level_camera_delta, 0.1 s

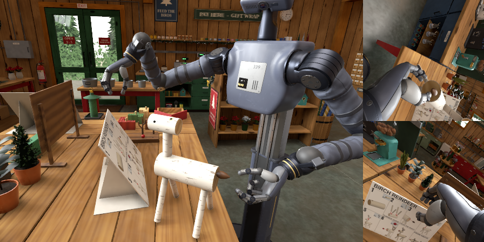R -253 172 834, 1 99 -16, -97 -3 -24, 32, tips 15 23 124, 21 70 126, 4 70 125, -13 71 122, -28 73 109. L 187 375 538, -99 -9 14, 15 -86 48, 38, tips 15 -21 124, 24 -74 125, 6 -74 125, -10 -40 66, -22 -40 60. Base. Camera 562, 1 33 94, 100 -2 0

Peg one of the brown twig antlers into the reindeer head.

R495537545499513500500t500500500i500500500m500500500r500500500l500499500 L500500500500500500499t500500500i500500500m500500500r500500500l501500499 B500500500
